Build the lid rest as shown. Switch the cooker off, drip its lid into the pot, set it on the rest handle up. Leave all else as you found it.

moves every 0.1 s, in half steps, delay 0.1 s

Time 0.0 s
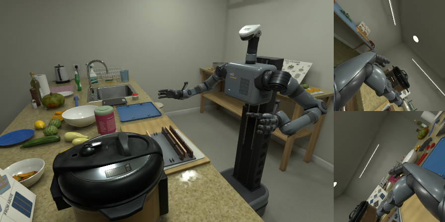C523 R501596558478482404403495524096t517487622i529606624m506607625r482607621e592612663 L597590437402482496495506600096t517513622i529394624m506393625r482393621e719608504

hold
R500496500 L500496500
R500484500e500484500 L500484500e500484500
R500470500e498466501 L500470500e502466499
R500458500e500460500 L500458500e500460500
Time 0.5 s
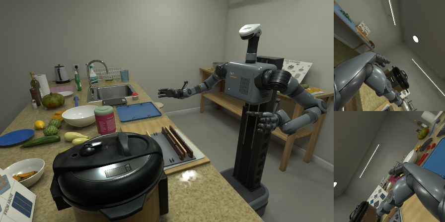C523 R501593558478482404403495524096t517487622i529606624m506607625r482607621e592612662 L597587437402482496495507600096t517513622i529394624m506393625r482393621e719608504

R500450500e506468494 L500448500e493470508
R500448500e506468494 L500448500e493468508
R500456500e502460499 L500458500e499460503
R500458500e500456500 L500458500e500458500
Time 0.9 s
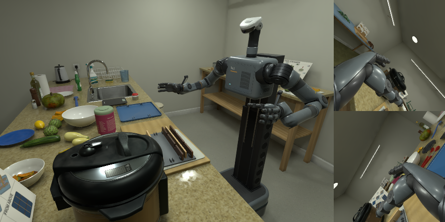C523 R501581558478482404403495524096t517487622i529606624m506607625r482607621e593601662 L597576437402482496495507600096t517513622i529394624m506393625r482393621e718597505

R500460500e498456501 L500460500e502456499
R500460500e498456501 L500460500e502456499
R502460499e500458500 L500460500e500458500
R500458500e500458500 L500458500e500458500
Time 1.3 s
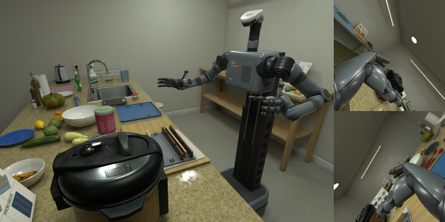C523 R501572557478482404403495524096t517487622i529606624m506607625r482607621e593592662 L597567437402482496495507600096t517513622i529394624m506393625r482393621e718588505

R500462500e498456501 L500462500e502454496
R500472500e494450506 L500472500e507448489
R500486500e494468506 L500486500e507466492
hold
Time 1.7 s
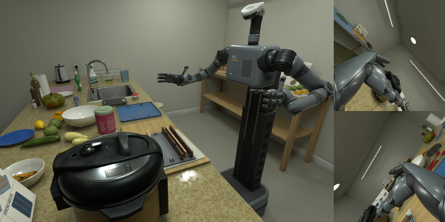C523 R501566558478482404403495524096t517487622i529606624m506607625r482607621e592583663 L597561438402482496495506600096t517513622i529394624m506393625r482393621e719578503

hold
hold
hold
hold
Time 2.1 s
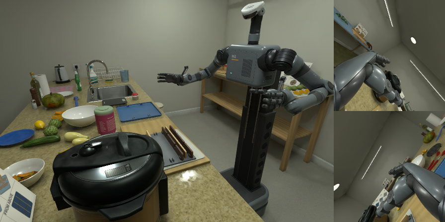C523 R501566558478482404403495524096t517487622i529606624m506607625r482607621e592583663 L597561437402482496495506600096t517513622i529394624m506393625r482393621e719579504

B500500504
B500500513
B500500526
R501500497 L502500499 B500500538
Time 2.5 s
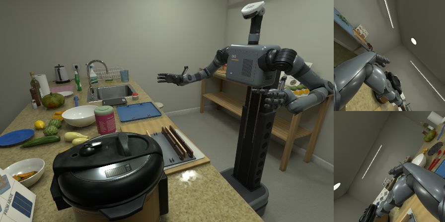C523 R501566554480482404402495521096t517487622i529606623m506607625r482607621e591583662 L600560436402482494492507600096t517513622i529394624m506393625r482393621e720579505

B500500548
L503500498 B500500556
R501498497 B500500563
B500500569
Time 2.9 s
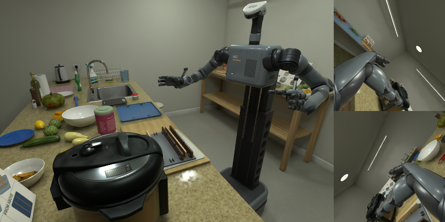C523 R505566528497482402400495504096t517487622i529606623m506607625r482607621e574584649 L624561430405482477475506597096t517513622i529394624m506393625r482393621e730578519

B500500574
B500500578
B500500579
B500500578
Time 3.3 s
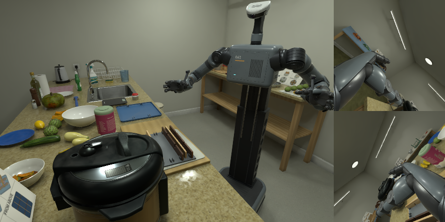C523 R517566497520482404402495481096t517487622i529606623m506607625r482607621e556584630 L655561428412482455454506588096t517513622i529394623m506393625r482393621e738578539

B500500577
L501500502 B500500573
B500500567
B500500560
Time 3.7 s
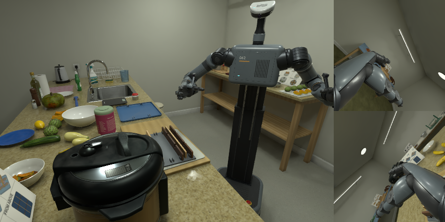C523 R533566472538482409408495462096t517487622i529606623m506607625r482607621e546584614 L682561432423482439437506578096t517513622i529394623m506393625r482393621e741578555

B500500552
B500500543
R498500501 L497500499 B500500532
B500500521
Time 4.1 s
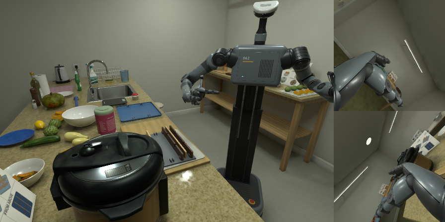C523 R548566456551482416414495449096t517487622i529606623m506607625r482607621e540584596 L701561439433482428426507567096t517513622i529394623m506393625r482393621e742578571

R497500502 B500500510
L497498499 B504500502
R499500503 B513500499
B524500499
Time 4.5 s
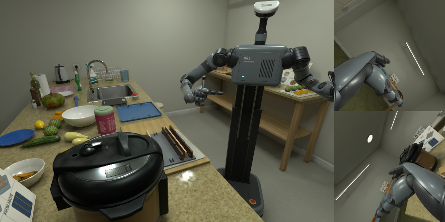C523 R551566453554482418416495446096t517487622i529606623m506607625r482607621e537583590 L704560439435482426424507565096t517513622i529394623m506393625r482393621e740579572

B535500499
B544500499
B553500499
B558500500
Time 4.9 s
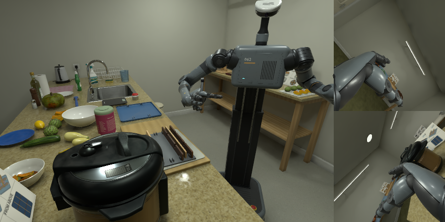C523 R545566435554482417416495446096t517487622i529606623m506607625r482607621e532583573 L697560420435482426425506565096t517513622i529394623m506393625r482393621e734579554

B563500499
B565500499
B566500499
B562500500
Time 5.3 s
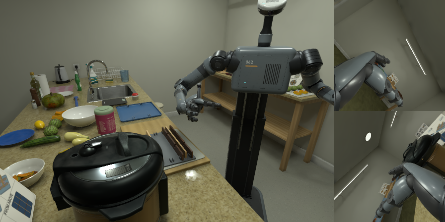C523 R537566411553482417416495447096t517487622i529606623m506607625r482607621e525583553 L690560397435482427425507565096t517513622i529394623m506393625r482393621e728579534

B558500499
R500498504 B552500499
B544500499
B535500500
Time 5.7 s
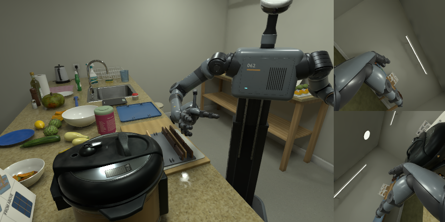C523 R528567385553482417416495447096t517487622i529606623m506607625r482607621e516583525 L681561371434482427425506566096t517513622i529394623m506393625r482393621e718579505

B525500500
B513500500
B504500498
B500500491
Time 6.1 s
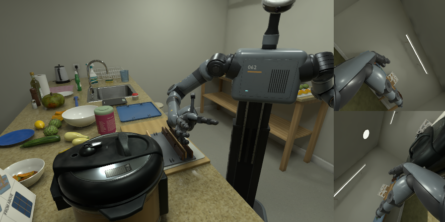C523 R526567378553482417416495447096t517487622i529606623m506607625r482607621e514583518 L679561363434482427425506566096t517513622i529394623m506393625r482393621e716579498

B499500480
B499500468
R496502498 B500500459
L495502496 B500500451
